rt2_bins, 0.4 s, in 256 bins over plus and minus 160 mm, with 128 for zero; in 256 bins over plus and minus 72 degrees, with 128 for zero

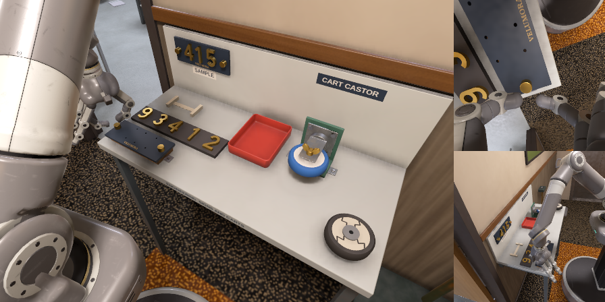R 516 291 42, 0 0 -100, -81 58 0, 21, tips 0 -23 158, 30 121 160, 0 21 160, -30 123 159. Base. Camera 26 -304 597, 64 27 -72, 35 -93 -4

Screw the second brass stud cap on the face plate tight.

0 119 123 127 128 128 128 219 128 128 128 128 128 128 128 128 128 128 128 128 128 128 128
